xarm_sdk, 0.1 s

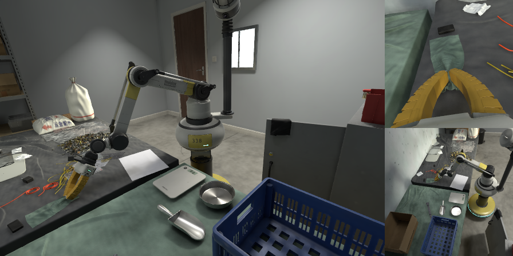R 534 -606 12, 59 -39 -70, -55 -83 0, 3. Camera 1204 13 565, -94 -5 -34, -3 100 -6
arm.set_servo_cartesian([534.0, -606.1, 11.9, 179.9, -45.3, -33.6])
arm.set_gripper_position(20)

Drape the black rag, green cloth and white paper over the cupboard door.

arm.set_servo_cartesian([537.1, -608.9, 27.8, 179.9, -45.2, -33.5])
arm.set_gripper_position(42)
